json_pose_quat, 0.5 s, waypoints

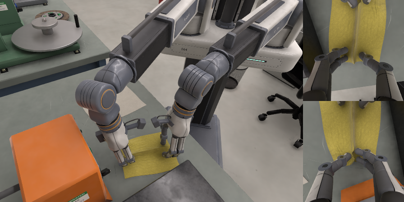R 606 -282 879, -4 24 -97, 89 45 7, 9, tips 0 -14 145, 12 12 147, -12 13 146. L 552 -171 879, 17 -16 -97, -87 -48 -7, 25, tips 0 22 145, 12 -21 147, -12 -21 147. Camera 900 -182 1414, -70 -9 -70, -19 98 6
{"right": {"position": [0.606, -0.282, 0.879], "rotation": [0.080, -0.516, -0.848, -0.090], "gripper": 0.009, "thumb": [0.000, -0.014, 0.145], "index": [0.012, 0.012, 0.147], "middle": [-0.012, 0.013, 0.146]}, "left": {"position": [0.552, -0.171, 0.879], "rotation": [0.027, 0.853, -0.509, 0.116], "gripper": 0.025, "thumb": [0.000, 0.022, 0.145], "index": [0.012, -0.021, 0.147], "middle": [-0.012, -0.021, 0.147]}}

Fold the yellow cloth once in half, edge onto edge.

{"right": {"position": [0.605, -0.282, 0.876], "rotation": [0.082, -0.515, -0.848, -0.092], "gripper": 0.000, "thumb": [0.000, -0.002, 0.141], "index": [0.012, 0.001, 0.143], "middle": [-0.012, 0.003, 0.144]}, "left": {"position": [0.552, -0.171, 0.877], "rotation": [0.025, 0.853, -0.509, 0.115], "gripper": 0.028, "thumb": [0.000, 0.024, 0.147]}}
